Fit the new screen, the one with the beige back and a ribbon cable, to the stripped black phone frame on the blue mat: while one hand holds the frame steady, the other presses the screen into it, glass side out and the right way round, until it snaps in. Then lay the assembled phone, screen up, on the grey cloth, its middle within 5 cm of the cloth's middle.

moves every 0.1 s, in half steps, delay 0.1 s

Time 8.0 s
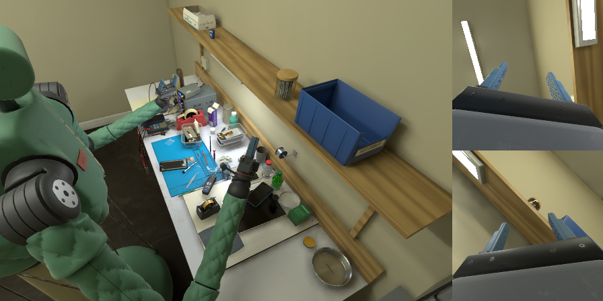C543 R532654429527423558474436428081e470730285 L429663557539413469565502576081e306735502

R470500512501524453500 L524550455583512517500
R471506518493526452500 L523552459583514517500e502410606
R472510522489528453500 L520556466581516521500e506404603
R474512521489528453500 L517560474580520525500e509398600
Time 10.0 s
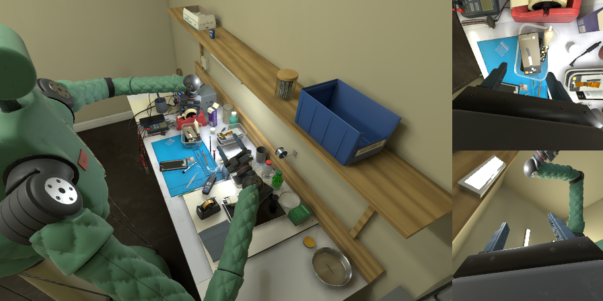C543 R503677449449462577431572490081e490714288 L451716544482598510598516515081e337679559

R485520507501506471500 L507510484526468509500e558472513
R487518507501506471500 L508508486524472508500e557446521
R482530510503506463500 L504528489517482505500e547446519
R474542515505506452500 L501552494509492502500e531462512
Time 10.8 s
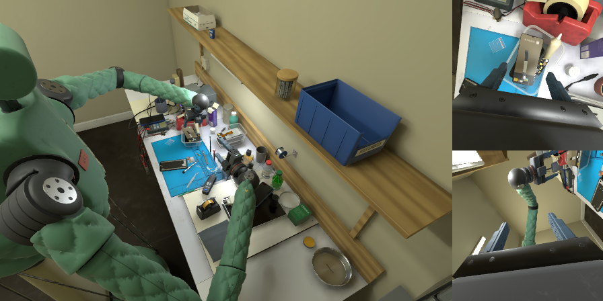C543 R495693456441491580483599498081e494711290 L453731541469591528588516545081e351666564

R491518504502502479500 L499516496
hold
hold
L500496498
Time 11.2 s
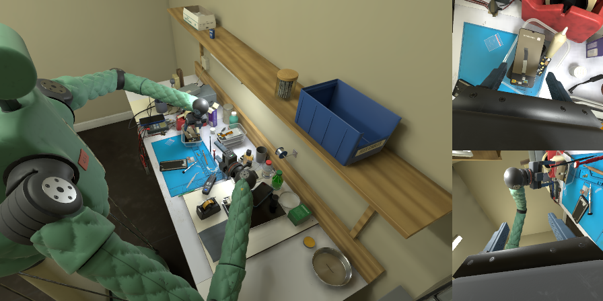C543 R493698457442500581500600501081e495710290 L453736541469591528588516545081e351668564

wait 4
R497496496
R497494494 L499492496
hold
hold
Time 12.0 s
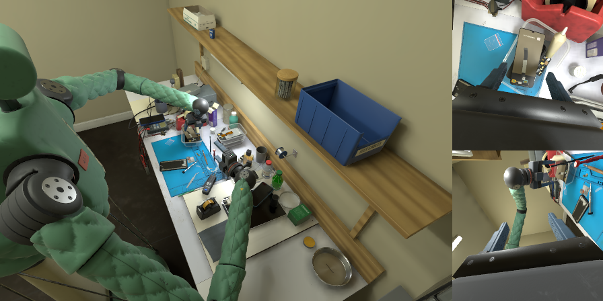C543 R493698457442500581500600500081e495710290 L453736541469591528588516545081e351668564

hold
L493522493500500498497
L488548490
L486556491502502498500
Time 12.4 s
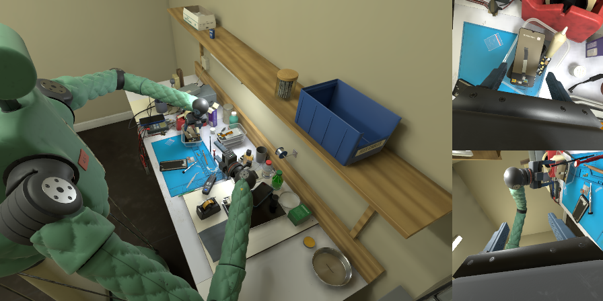C543 R493698457442500581500600501081e495710290 L453738540470591528588515545081e350669563

L490550492
L493536495502500498500
L495524497
L495510497
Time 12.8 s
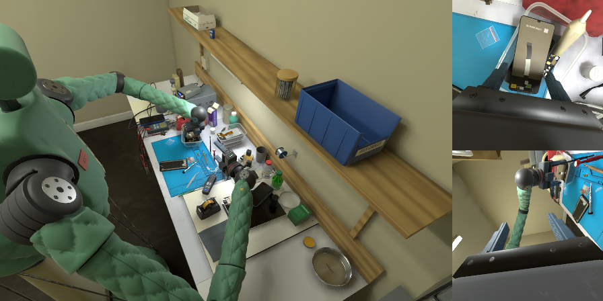C543 R493698457442500581500600500081e495710290 L451749539471591528588514545078e349672562

L497502496
hold
L500496498500500500460
L500496498500500500460
L500496498500500500460
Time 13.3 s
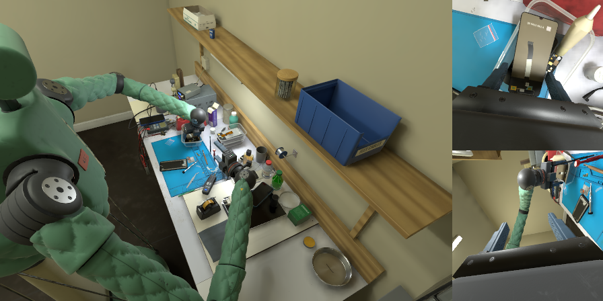C543 R493698457442500581500600501081e495710290 L450751539471592528588514545078e349673562

hold
L500496498500500500490
L500496498500500500490
L500496498500500500490
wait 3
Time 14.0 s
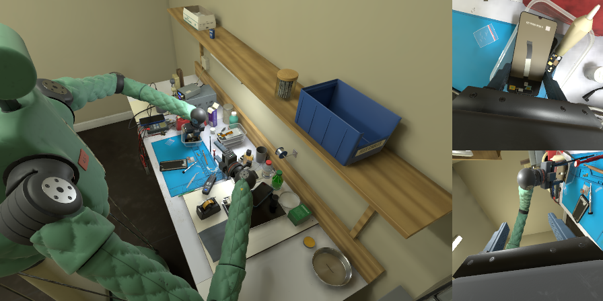C543 R493698457442500581500600501081e495710290 L451751539471592528588514545067e349673562

hold
R496498501 L499474496
R493498505 L499448496499502496500
R488496512 L498416492498506490500
R485498515 L497400484497510482500e474458515
